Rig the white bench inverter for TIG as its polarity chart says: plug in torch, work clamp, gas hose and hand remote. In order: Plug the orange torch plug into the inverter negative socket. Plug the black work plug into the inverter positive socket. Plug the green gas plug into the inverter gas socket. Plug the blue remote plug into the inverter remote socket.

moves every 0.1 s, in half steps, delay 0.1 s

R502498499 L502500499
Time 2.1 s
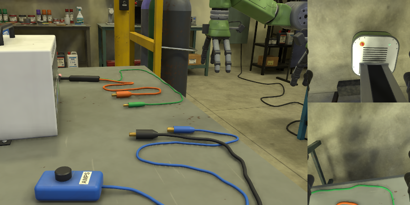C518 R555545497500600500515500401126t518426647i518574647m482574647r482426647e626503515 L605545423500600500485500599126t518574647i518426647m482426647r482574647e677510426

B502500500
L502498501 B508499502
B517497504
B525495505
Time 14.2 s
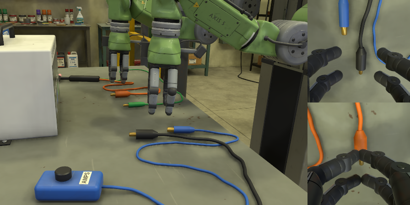C518 R471554480495600499525500403000t518495647i518506648m482510644r482496643e543517509 L505550403495600499505500400045t518531646i518470647m482470647r482530647e578516419

R410490480t500511495i500483492m500494498r500505498
R414500479499498502500i500482491m500493498r500506498
R427504482497498503500t500505498i500491496m500502501r500498501
R442504484497498505500t500503498i500493496m500504501r500496501
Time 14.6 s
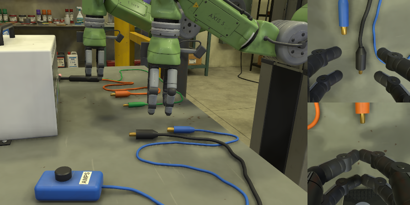C518 R454552476495600499526500404000t518496647i518506648m482509644r482497643e526512503 L505550403495600499505500400045t518531646i518470647m482470647r482530647e579516419

R460504490499498504500i500494497r500497501
R473502493t500503498
R486502495
R496500499
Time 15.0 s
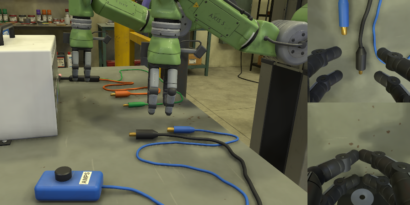C518 R444553474494600498528500404000t518494647i518507647m482513645r482493644e518510501 L505550403495600499505500400045t518531646i518470647m482470647r482530647e579516419

Rt500503498i500494497
hold
R506498500i500495497
R522498505t500496500i500503499m500504501r500494501
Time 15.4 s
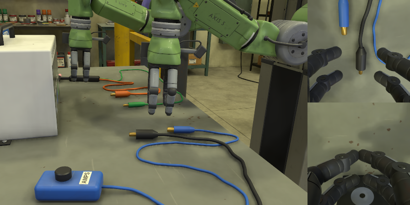C518 R444553474494600498528500404000t518494646i518506647m482513645r482493644e518511500 L505550403495600499505500400045t518531646i518470647m482470647r482530647e579516419

R544498511t500483501i500516501m500512502r500484503
R573496518t500475501i500525501m500517502r500478502
R593496523t500478500i500523500r500481501
R604496525501502498500t500488499i500514499
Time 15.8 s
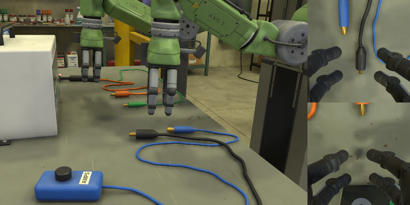C518 R452553475493600498528500404023t518480647i518518647m482522646r482481647e525513503 L505550403495600499505500400045t518531646i518470647m482470647r482530647e579516419

R604496525
R594496521t500499500i500501500
R581498518t500501500
R559498513
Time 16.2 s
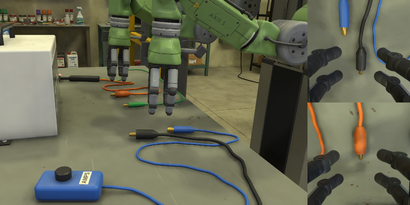C518 R474552480493600498527500404048t518468646i518532647m482530647r482470647e543516509 L505550403495600499505500400045t518531646i518470647m482470647r482530647e579516419

R542500510
R522500505t500501500i500499500
R509500502
hold
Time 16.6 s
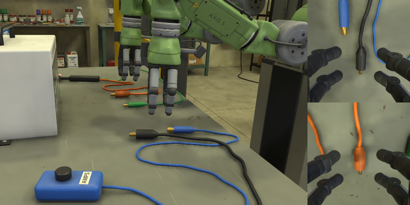C518 R481552482494600498527500404046t518469646i518531647m482530647r482469647e551517512 L505550403495600499505500400045t518531646i518470647m482470647r482530647e578516419

hold
R495522497t500502500i500497500m500497500r500503500
R486546495499500498500t500504500i500495500m500495500r500505500e488520495
R484558494t500504500i500495500e488522495
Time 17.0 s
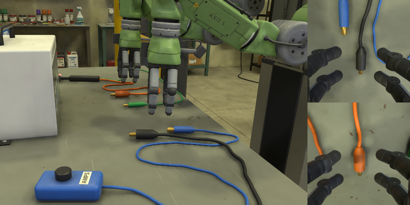C518 R480555482495600499527500404044t518470646i518530647m482529647r482470647e551517512 L505550403495600499505500400045t518531646i518470647m482470647r482530647e578516419

R486558495t500501500i500498500m500498500r500502500 Le504492499
R495548497500500500500t500507498i500489497m500489497r500511497
R500530500t500502500i500499500m500499500r500501500
R502516501t500504499i500493498m500493498r500507498
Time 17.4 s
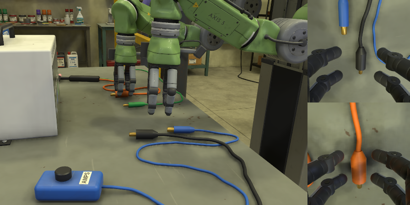C518 R478566481496600499527500404031t518476645i518522646m482522646r482478645e549522511 L505550403495600499505500400045t518531646i518470647m482470647r482530647e579515419

Rt500498501i500504501m500505501r500496501
Rm500504501r500497501
hold
Rt500501501i500498501m500498501r500501501
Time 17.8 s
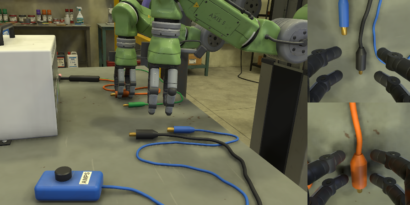C518 R478567481496600499527500404033t518475646i518524646m482524646r482476646e549523511 L505550403495600499505500400045t518531646i518470647m482470647r482530647e579515419

Rt500504500i500496500m500495500r500504500
Rr500505500
Rt500505500i500495500m500494500r500505500
Rt500505500i500495500m500495500r500505500
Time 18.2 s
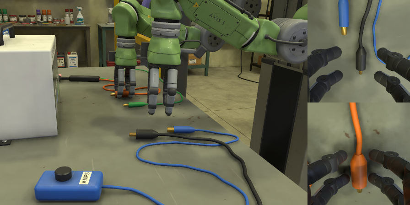C518 R478567481496600499527500404027t518478646i518521646m482521647r482479647e549523511 L505550403495600499505500400045t518531646i518470647m482470647r482530647e579515419

Rm500495500r500505500
Rt500505500i500495500m500499500r500501500
Rt500505500i500495500
Ri500495500
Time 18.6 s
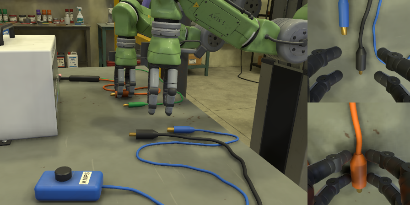C518 R478567481496600499527500404017t518483646i518516647m482518647r482482647e549523511 L505550403495600499505500400045t518531646i518470647m482470647r482530647e579515419

Rt500499500i500498500
Rt500510496i500486494m500483493r500516494
Rt500520490i500472484m500469484r500530485
R500496500t500528484i500463476m500460476r500540476
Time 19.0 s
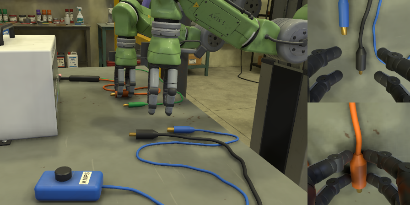C518 R478567481496600499527500404012t518485647i518513647m482517647r482482647e549523511 L505550403495600499505500400045t518531646i518470647m482470647r482530647e579515419

R493482498t500526485r500539477
R481464497t500525486i500465479m500462478
R461444492
R445436487
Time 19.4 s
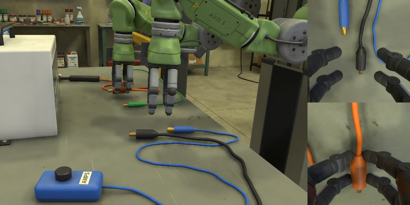C518 R475563480496600498527500404008t519488645i518512645m482516646r482484646e547522510 L505550403495600499505500400045t518531646i518470647m482470647r482530647e579515419

R428448484501500502500
R416470480
R412488480
R416500479499498502500
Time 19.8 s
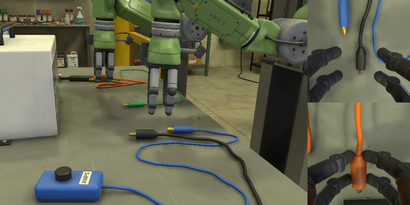C518 R459554477495600499527500404008t519488645i518512645m482516646r482484646e533515505 L505550403495600499505500400045t518531646i518470647m482470647r482530647e579515419

R429504481499498504500
R442504484
R460502490
R475502492
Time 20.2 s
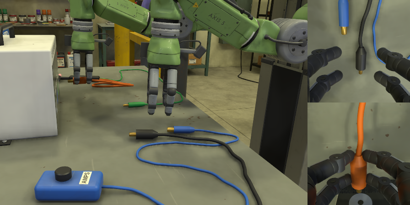C518 R445555473495600499527500404008t519488645i518512645m482516646r482484646e519512500 L505550403495600499505500400045t518531646i518470647m482470647r482530647e579515419

R489502497
hold
hold
hold
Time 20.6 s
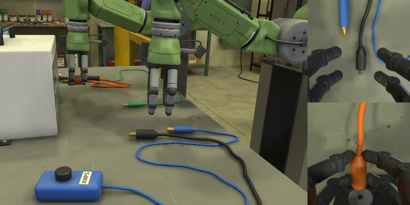C518 R442556472494600499527500404008t519488645i518512645m482516646r482484646e516511499 L505550403495600499505500400045t518531646i518470647m482470647r482530647e579515419

R500498500499498502500
R496498499
R493498498498496501500
R491496496
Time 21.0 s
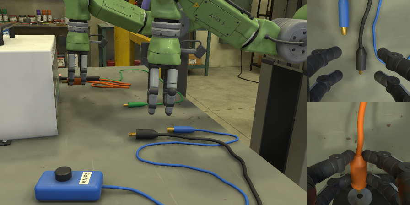C518 R441556472493600498528500404008t519488645i518512645m482516646r482484646e516511499 L505550403495600499505500400045t518531646i518470647m482470647r482530647e579515419

R491498496499498502500
R493498498
R493498498
R493498498
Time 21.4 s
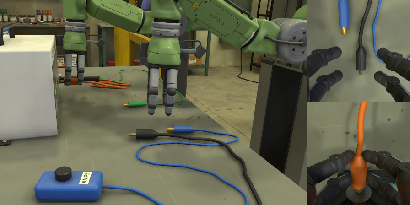C518 R439555471492600497530499404008t519488645i518512645m482516646r482484646e515511499 L505550403495600499505500400045t518531646i518470647m482470647r482530647e579515419

R491498498
R491496498
R491496498
R489496497
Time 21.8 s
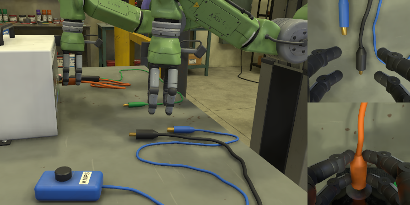C518 R438555471493600497530499404008t519488645i518512645m482516646r482484646e513510498 L505550403495600499505500400045t518531646i518470647m482470647r482530647e579515419

R489498497
R489496497
R487496497
R482496496
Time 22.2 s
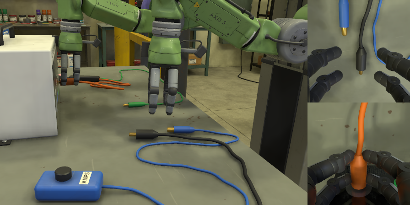C518 R437556470493600497529499404008t519488645i518512645m482515646r482484646e511509498 L506550403495600499505500400045t518531646i518470647m482470647r482530647e579515419

R482496496501498502500
hold
R491496498
hold
hold
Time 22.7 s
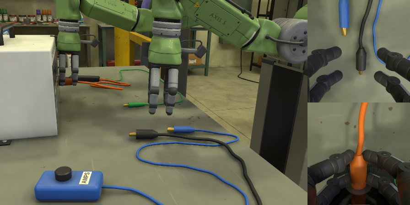C518 R435556470493600497530499405008t519488645i518512645m482515646r482483646e510509498 L506550403495600499505500400045t518531646i518470647m482470647r482530647e579515419

R496496499t499513494i500480491m500479491r500521491 L489516497t500495500i500505500m500505500r500495500
R500496500t499500500i500499500m500499500r500501500 L480534493502500499500e489512497
R502498499500500500500t500499500i500501500m500501500r500499500 L473548493t500495500
R504494501t500499500i500501500m500501500r500499500 L475552492501498502500t500497499i500506498m500506498r500494498
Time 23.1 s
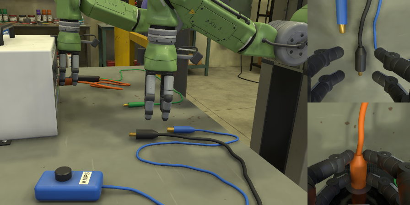C518 R435555470493600497530500405011t519487646i518513646m482516647r482482647e511509498 L503555403496600500505500400037t518527646i518473647m482473647r482527647e577516419

R512476505t500499499i500501499m500502499r500499499 L482552496t500491498i500514496m500514496r500486496
R527454509t500498499i500502499m500502499r500498499 L491544498t500499500i500501500m500501500r500499500
R556448516t500491500i500510500m500508500r500492500 L498532501t500502501i500497501m500497501r500503501
R581456518t500490501i500511501r500494501 L502522501i500493502m500493502r500507502
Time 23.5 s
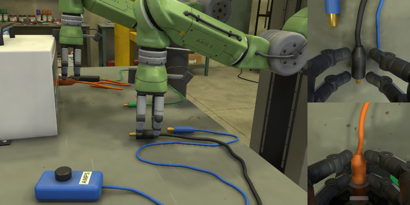C518 R438550471492600497530500405014t519485645i518515645m482519646r482480646e512508498 L499565402495600500506500400025t518522646i518481645m482481645r482519645e575522418

R587474502502502499500
R580488481 L502502501
R557500466t499498501
R535500466501502496500
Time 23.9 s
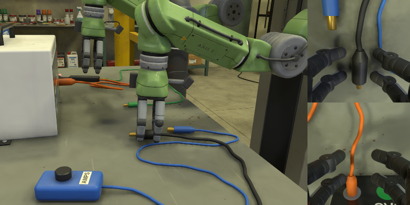C518 R455545470491600498529500404033t519476646i518525646m482525646r482475647e525510501 L499567402495600500505500400033t518525647i518476646m482476646r482524646e575523418

R517502479
hold
hold
R502498501
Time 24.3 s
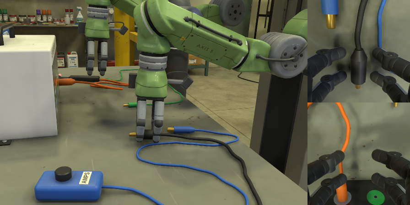C518 R458545466493600498528500404035t518474647i518525646m482525646r482475647e527510499 L499567402495600500506500400033t519525646i518475646m482476646r482525646e575523418

Lt500498500i500502500m500502500r500498500
R506498500 Lt500496500i500505500m500505500r500495500
R511498503
R511498503 Lt500496500i500505500m500505500r500495500
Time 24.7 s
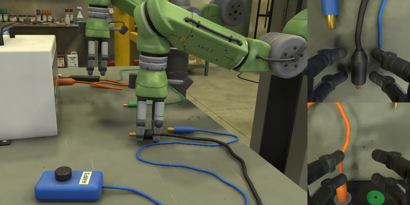C518 R458545466493600498528500404035t518474647i518525646m482525646r482475647e527510499 L499567402495600500505500400028t519522646i518478646m482478646r482522646e575523418

R507496502 Lt500496500i500505500m500505500r500495500
R509486502 Lt500496500i500505500m500505500r500495500
R511476503e507474502 Lt500496500i500505500m500505500r500498500e498502501
R507484502e505476503 Lt500496500i500505500m500499500r500501500e498504499
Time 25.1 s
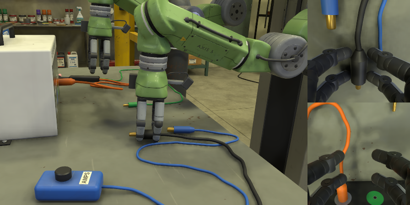C518 R459544467493600498528500404035t518474647i518525646m482525646r482475647e528509500 L499567402495600500505500400019t519518646i518483647m482482647r482518647e575523418

R500502500e498492501 Lt500496500i500505500
R496516499e494508500 Lt500496498i500507497m500509497r500490497
R494518500e495508497 Lt500486494i500521490m500524490r500476490e500494500
R496512501 Lt500481490i500528484m500531485r500470485
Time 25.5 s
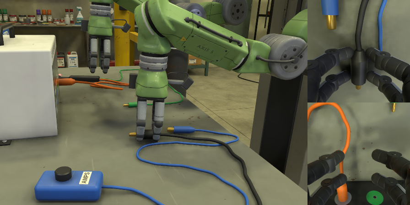C518 R459544467493600498528500404035t518474647i518525646m482525646r482475647e529507500 L499567402495600500505500400013t519515646i518486647m482483647r482518647e575524418

L502494501i500527486m500529486r500471486
L501476502t500483492
L499450502500498500500
L490424509500494500500
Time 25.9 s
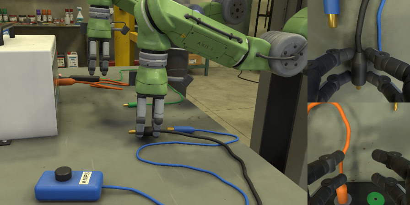C518 R459545467493600498528500404035t518474647i518525646m482525646r482475647e529508500 L499566402495600500505500400010t519514645i518487646m482484646r482517646e575522418

L477414516500492500500t499482492i500527486m500530485r500470485
L452432531500488500500t499479490i500531483m500533482r500466482
L429460545500486500500t500477488i500534480m500536479r500463479
L413484556500486500500t500475486i500535478m500538477r500462477
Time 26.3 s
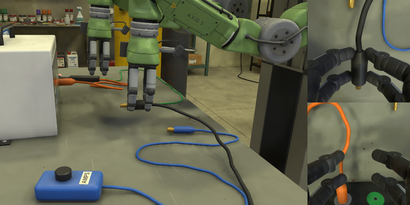C518 R459545467493600498528500404035t518474647i518525646m482525646r482475647e529508500 L492550406495600500513500401010t518514645i518488645m482484646r482517646e569515418

L407498557501486502500
L403508550501486504500t500476487
L406514537499486504500
L417518515499488504500
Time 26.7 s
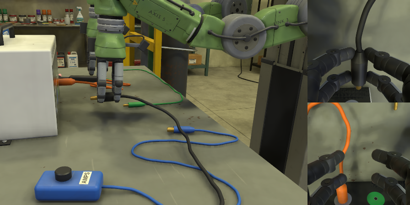C518 R459545467493600498528500404035t518474647i518525646m482525646r482475647e529508500 L472550417495600499522500403009t519513645i518488645m482485646r482517646e551513420

L432522499501490504500
L452518490
L468514490
L486506493
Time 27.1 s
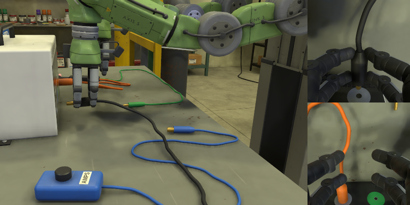C518 R459545467493600498528500404035t518474647i518525646m482525646r482475647e529508500 L459554417494600499528500404009t519513645i518488645m482485646r482517646e538512420

L497502497
hold
hold
hold
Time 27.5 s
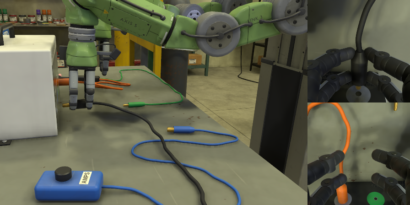C518 R459545467493600498528500404035t518474647i518525646m482525646r482475647e529508500 L458555417493600499528501404009t519513645i518488645m482485646r482517646e537512420

R502500499 L498498499
L496498499499500502500
L495498497
L496498499
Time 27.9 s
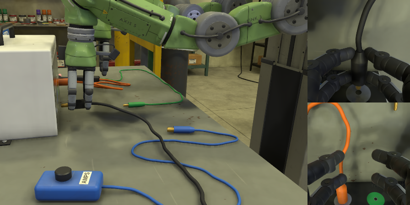C518 R459545467493600498528500404035t518474647i518525646m482525646r482475647e529508500 L457555417493600499528501404009t519513645i518488645m482485646r482517646e536512420

L493498498499500502500
L493498498
L493498498
L493498498
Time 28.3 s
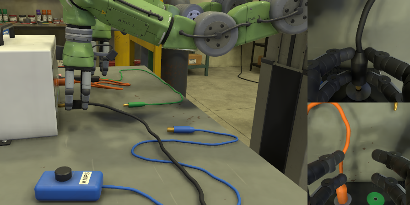C518 R459545467493600498528500404035t518474647i518525646m482525646r482475647e529508500 L455555416491600498528500404009t519513645i518488645m482485646r482517646e536512420

L493498498
L493498498
L493498498
L491498498
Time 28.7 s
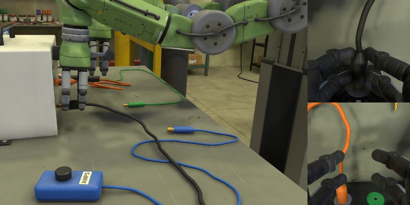C518 R459545467493600498528500404035t518474647i518525646m482525646r482475647e529508500 L453555416492600498528500404009t519513645i518488645m482485646r482517646e534511420

L489498497
L489498497
L489498497
L488498495
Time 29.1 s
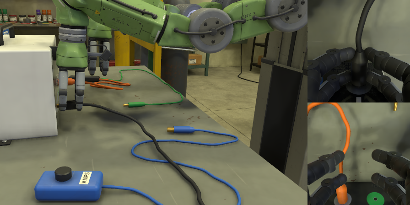C518 R459545467493600498528500404035t518474647i518525646m482525646r482475647e529508500 L452555415492600498528500404009t519513645i518488645m482485646r482517646e532510419

L486498495
L484498494
L484496494
hold
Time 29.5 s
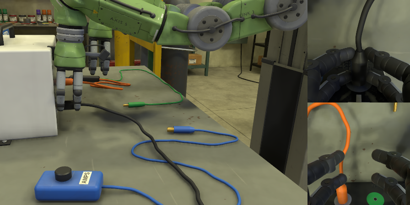C518 R460545467493600498528500404035t518474647i518525646m482525646r482475647e529508500 L451555415492600498528500404009t519513645i518488645m482485646r482517646e531510419

hold
R517504495 L498498499t499482491i500528485m500530485r500470485
R539508490501498498500 L502498499t500494497i500510496m500511496r500489496
R566516483 L502498499498500501500t500501500i500499500m500499500r500501500
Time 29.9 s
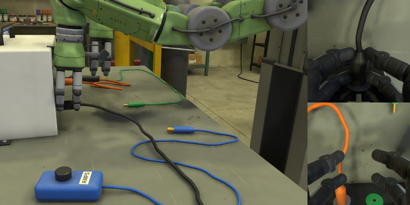C518 R461546466493600498528500404035t518474647i518525646m482525646r482475647e529508500 L451555415492600498528500404010t519514645i518488645m482485646r482517646e531510419

R586518480501500496500 L504494501t500501500i500499500
R597522477501500496500 L513474501t500501500i500498500m500498500r500501500
R595520477501500496500 L527454501t500502500i500499500m500499500r500501500
R590520479501500496500 L558444493t500506500i500493500m500495500r500505500
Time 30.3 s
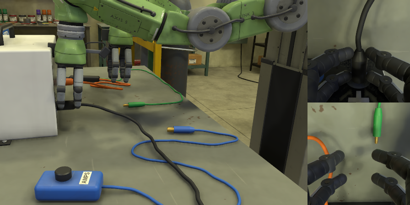C518 R476549462495600499529500404035t518474647i518525646m482525646r482475647e540512503 L451554415492600497528500404014t519516645i518486646m482482646r482519646e532510419

R576516482501500496500 L587450484t500509501i500489501m500492500r500507500
R556512485 L607470480499504498500t499508501
R539508490 L615490480501508496500i500493500m500495500r500504500
R519506495 L616508486500512494500i500497500
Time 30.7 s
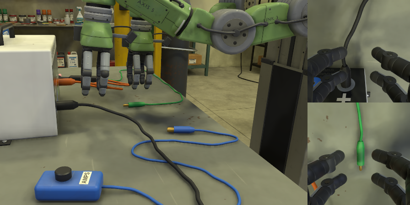C518 R491553458497600499529500404035t518474647i518525646m482525646r482475647e549515506 L467544412490599497527500404031t519524646i518477647m482476646r482525646e544511419

Re500504500 L616516494500514494500t500501500e604506504
L615520499500516494500t500501500i500499500
R501498502 L618522500500516494500
L620524502500516494500
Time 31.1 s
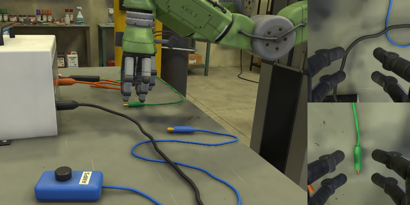C518 R493553458497600499529500404035t518474647i518525646m482525646r482475647e550516506 L490546410492600498518500402036t519526646i518474646m482474647r482526647e566513419

L618522502500514494500
L610522502498514494500
L598520501498512494500
L575516501501508496500
